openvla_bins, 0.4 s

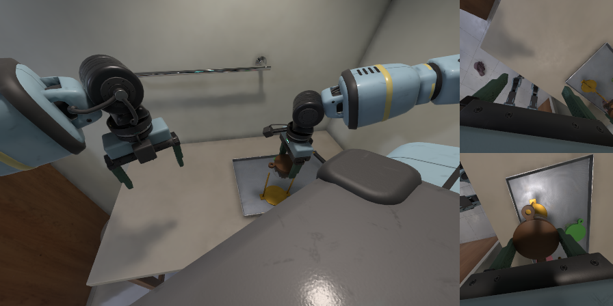R 190 38 566, 0 70 71, -15 -71 69, 80. L -176 43 403, 0 70 71, 84 -39 38, 110. Base. Camera 1409, 0 -70 -71

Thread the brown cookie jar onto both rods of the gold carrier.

128 146 145 128 128 128 162 128 128 128 128 128 128 255 128 128 128
